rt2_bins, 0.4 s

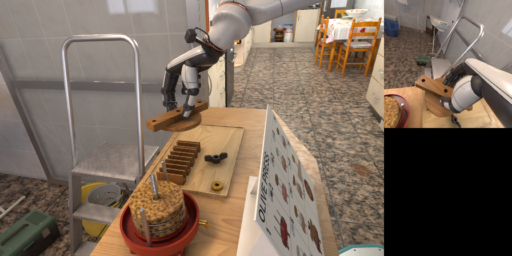R 808 187 257, 12 22 -97, 90 -43 1, 34, tips 21 37 176, 34 92 178, 9 92 178, -15 61 79, -31 60 72. Base. Camera 481 781 555, 39 -79 -47, -91 -40 -7

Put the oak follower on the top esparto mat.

0 117 201 146 128 128 187 219 128 128 128 128 128 128 128 128 128 128 128 128 128 128 128 128 128 128
